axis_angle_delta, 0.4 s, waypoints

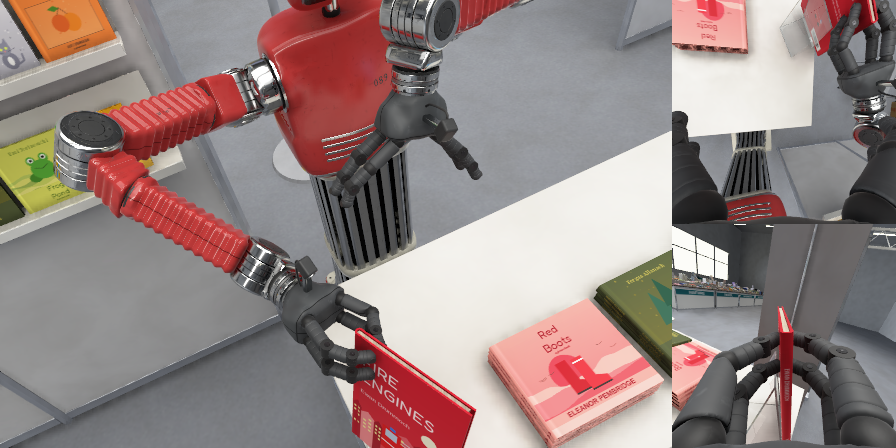R 681 -248 230, 93 36 2, 35 -91 24, 4, tips 18 -9 145, 18 11 146, -18 10 145, -18 -10 145. L 508 -98 303, 20 -24 -95, -3 -97 24, 126, tips 18 101 127, 18 -102 128, -18 -101 129, -18 102 129. Camera 972 -319 842, -64 15 -75, 40 90 -16

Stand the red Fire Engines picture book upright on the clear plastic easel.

right position: -0.1 0.0 -1.0; rotation: -0.76 -0.65 -0.02 1.0; gripper: 0.0; thumb: 0.0 2.9 -1.8; index: 0.0 -4.5 -3.7; middle: 0.0 -4.4 -3.3; ring: 0.0 4.1 -2.9
left position: 0.0 0.0 0.0; thumb: 0.0 0.0 0.0; index: 0.0 0.0 0.0; middle: 0.0 -0.1 -0.1; ring: 0.0 0.0 0.0
